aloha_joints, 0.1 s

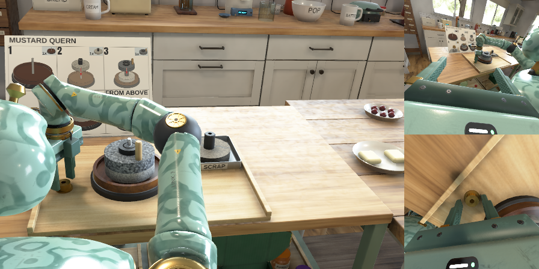R joints 132 13 -98 75 -106 111 -32, 610 -42 900, 1 0 -100, 84 -54 1, 44. L joints 92 67 57 143 -96 133 3, 243 294 1133, 83 -55 -7, -55 -83 -4, 110. Torso joints 111. Base. Camera -244 -167 1457, 87 -20 -46, -20 -98 6
[1.598, 1.165, 0.989, 2.494, -1.679, 2.318, 0.055, 1.00, 2.306, 0.218, -1.718, 1.306, -1.856, 1.941, -0.562, 0.40, 0.111, 0.000, 0.000, 0.000]

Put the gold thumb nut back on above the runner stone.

[1.598, 1.165, 0.989, 2.495, -1.679, 2.318, 0.056, 1.00, 2.291, 0.222, -1.718, 1.319, -1.861, 1.925, -0.545, 0.40, 0.111, 0.000, 0.000, 0.000]
